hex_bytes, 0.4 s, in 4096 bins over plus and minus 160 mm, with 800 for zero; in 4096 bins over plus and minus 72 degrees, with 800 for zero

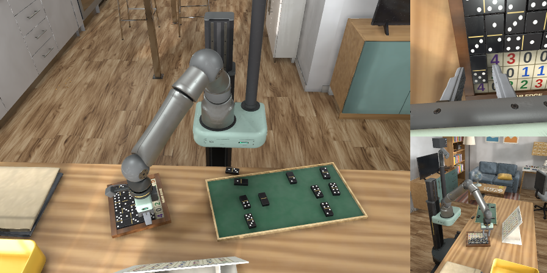R -211 872 605, 0 100 0, -30 0 96, 41. Base. Camera 912, -2 66 75, 100 3 0

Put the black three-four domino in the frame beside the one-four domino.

5137A4699800800753A04800800800
